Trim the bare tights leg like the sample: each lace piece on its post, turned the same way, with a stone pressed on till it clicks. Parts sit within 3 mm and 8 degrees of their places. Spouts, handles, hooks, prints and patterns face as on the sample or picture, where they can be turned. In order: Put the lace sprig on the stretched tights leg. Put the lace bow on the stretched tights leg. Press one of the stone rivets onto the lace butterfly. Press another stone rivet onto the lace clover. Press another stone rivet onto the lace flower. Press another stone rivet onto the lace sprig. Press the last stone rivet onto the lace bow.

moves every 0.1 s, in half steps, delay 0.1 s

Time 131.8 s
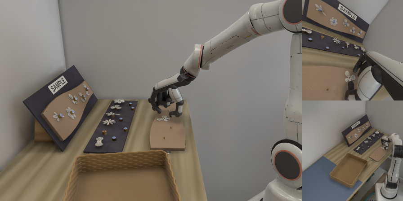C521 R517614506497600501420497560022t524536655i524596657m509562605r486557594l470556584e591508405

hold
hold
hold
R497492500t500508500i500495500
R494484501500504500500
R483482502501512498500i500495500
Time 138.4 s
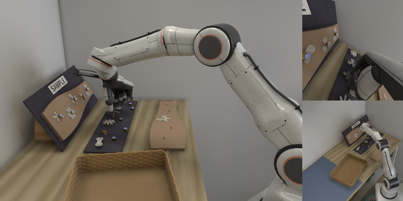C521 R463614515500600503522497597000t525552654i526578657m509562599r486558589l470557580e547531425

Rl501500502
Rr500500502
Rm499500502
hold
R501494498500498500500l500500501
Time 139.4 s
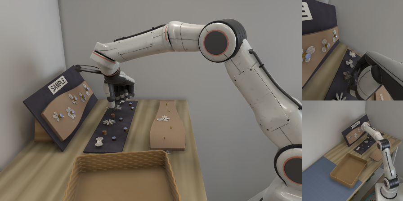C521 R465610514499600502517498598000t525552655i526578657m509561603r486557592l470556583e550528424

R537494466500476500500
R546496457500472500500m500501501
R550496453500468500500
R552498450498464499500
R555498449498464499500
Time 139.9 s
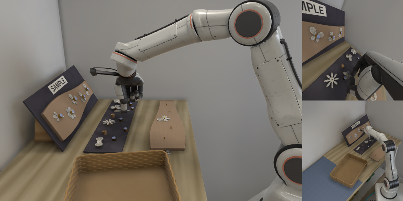C521 R476609503499600503491497600000t525552655i526578657m509562604r486557593l470556583e565516415

R555498449499466502500
R555498449499466502500
R555498449498464499500
R556498448498464499500
R555498446497464500500
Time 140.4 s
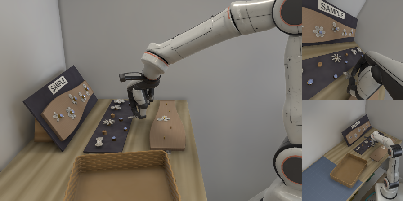C521 R491609490499600503458497591000t525552655i526578657m509562604r486557593l470556583e585509403

R554498448497464500500
R551498451498464499500
R548498451498466499500
R547500453496468499500
R545500456496468499500
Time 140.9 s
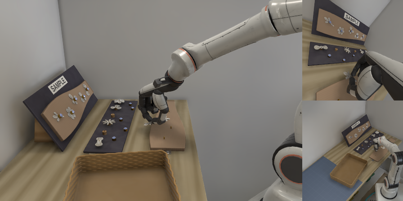C521 R505609476498600503431497572000t525552655i526578657m509562604r486557593l470556583e602508390

R539500460496472499500
R532502466497476500500
R524504473497480500500
R516506480497486500500
R510510487
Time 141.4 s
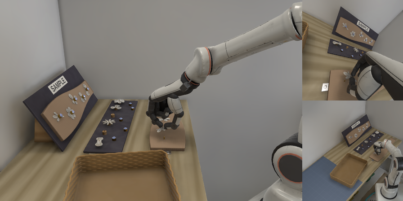C521 R514610467497600502416497554000t525552655i526578657m509562604r486557593l470556583e609509380

R505510494498498499500
R501504498498498499500
hold
hold
hold
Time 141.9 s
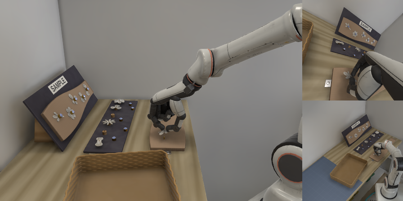C521 R515612465498600501415498552000t525552655i526578657m509562604r486557593l470556583e609509379

hold
R498500499
hold
R497500500
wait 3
R501502498
R500506497
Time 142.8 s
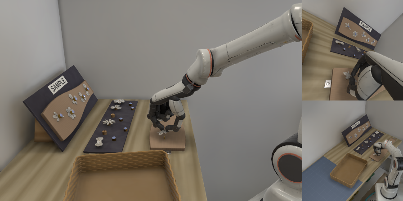C521 R515612466498600501415498552000t525552655i526578657m509562604r486557593l470556583e609509380

R500512497
R500518497500498500500
R500520497
R500520497
R500516497
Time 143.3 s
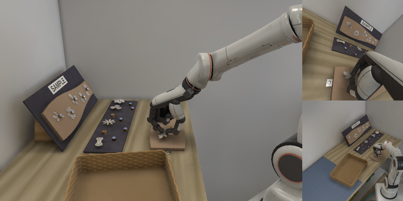C521 R515616465498600501414498551000t525552655i526578657m509562604r486557593l470556583e608509381

R500512500
R500508500
R500506500
R500504500
hold
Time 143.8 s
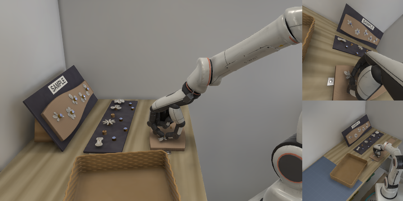C521 R515619465498600501414498551000t525552655i526578657m509562604r486557593l470556583e607509382

hold
hold
Ri500499500
Rt500499500i500501500
Rt500498500i500502500
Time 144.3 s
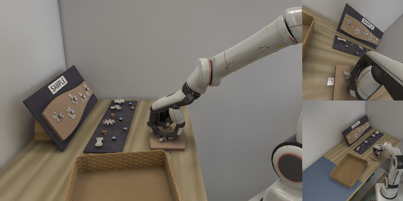C521 R515619465498600501414498551000t525552655i526578657m509562604r486557593l470556583e607509382

Rt500497500i500503500
Rt500493500i499509500m500500501l500500501
Rt500493500i499510500r500500501
Rt500496500i499507499m500500501
hold
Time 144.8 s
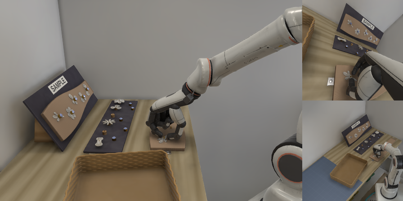C521 R515619465498600501414498551008t525545655i526586657m509562605r486557593l469556584e607509382

hold
Rl501499500
R500496497
R500492497
R500484500
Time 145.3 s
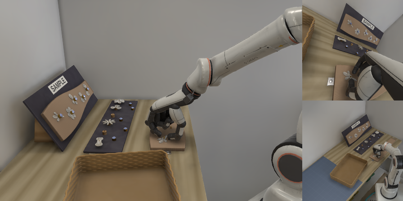C521 R515619465498600501414498551010t525544655i525589656m509562605r486557594l470555584e607509382

R502478501
R503476500
R502478497
R502484497
R501488498
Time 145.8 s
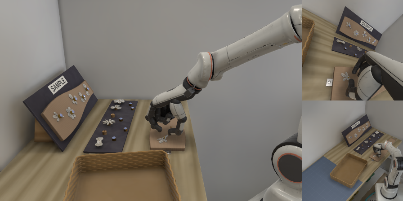C521 R515614465498600501414498551010t525544655i525589656m509562605r486557594l470555584e609509380

hold
hold
hold
R497492498500498500500
R488486496500496500500
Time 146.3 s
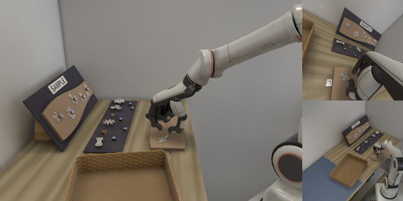C521 R515612465498600501414498551010t525544655i525589656m509562605r486557594l470555584e609509379

R468484495500490500500
R448488492500484500500
R427494489500476500500
R410496485500472500500
R400498485499468502500
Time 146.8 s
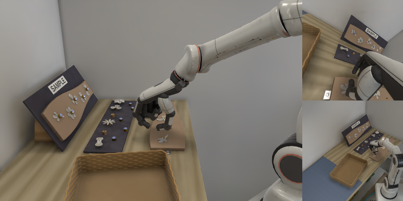C521 R502609463499600501407498538010t525544655i525589656m509562605r486557594l470555584e605508385

R394500483499466502500
R393500485500466503500
R396500484499468504500
R398500484499468504500
R403502485499470504500
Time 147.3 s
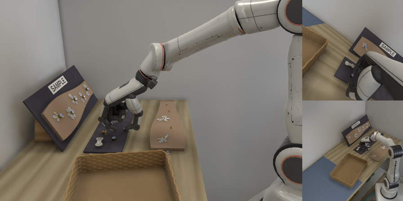C521 R474609459499600500400499508010t525544655i525589656m509562605r486557594l470555584e587508401

R419508487499474504500
R439514490499480504500
R464516494499490504500
R487514497498496503500
R498506499
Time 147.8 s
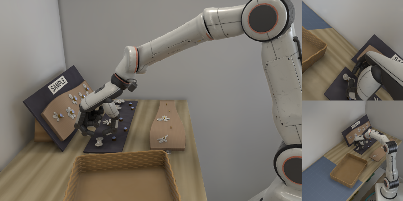C521 R457613456499600500401499489010t525544655i525589656m509562605r486557594l470555584e571513411

R500502500500500503500
hold
hold
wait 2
R503498500
R504496498
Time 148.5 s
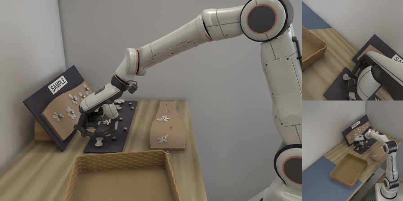C521 R457614456498600499401498489010t525544655i525589656m509562605r486557594l470555584e571514411

hold
R501498498
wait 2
R501500498
R503504500
R503510500
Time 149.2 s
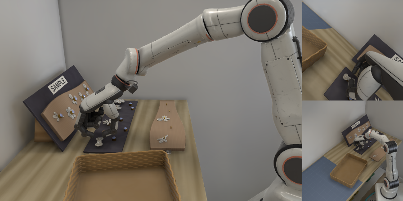C521 R457614456498600499401498489010t525544655i525589656m509562605r486557594l470555584e571513411

R502514501
R502516501501502498500
R501514498
R501510498500500500500
R501506498
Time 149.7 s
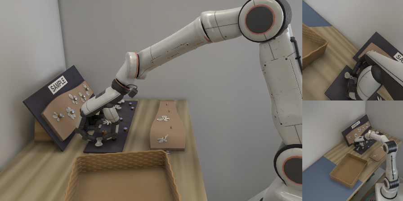C521 R457617457498600500401498490010t525544655i525589656m509562605r486557594l470555584e570514412

hold
hold
Rt500503500i500498500
Rt500505500i500495500
hold
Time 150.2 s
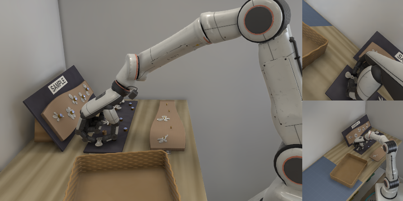C521 R457618457498600499401498490008t525546655i525588656m509562605r486557594l470555584e569514412

Rt499503500i500495500
Rt500503500i501495500
hold
Rt500503500i500497500
Rt500499499i500499499
